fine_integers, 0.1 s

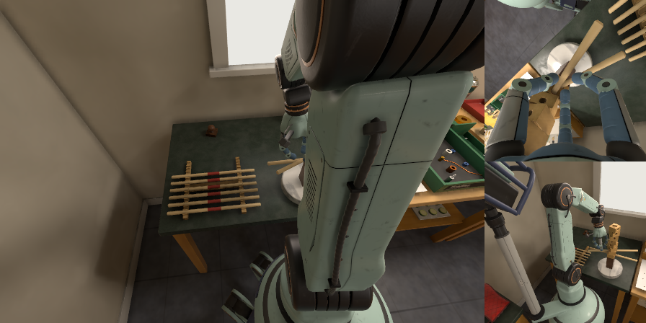R 136 -277 214, -28 -4 -96, 89 -40 -24, 25, tips 0 -21 147, 18 10 147, -18 10 147. Base. Head -52 51. Camera 22 150 682, 39 -49 -78, -79 -62 0
13566,-27661,21388,-24956,-16513,3826,2546,0,-2075,14678,1796,1016,14677,-1812,1025,14698,0,0,0,-9066,8914

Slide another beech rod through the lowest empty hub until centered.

15338,-26029,23287,-25101,-16433,3816,2540,0,-2147,14719,1789,1001,14681,-1815,1014,14703,-7,-1,-1,-9063,8914
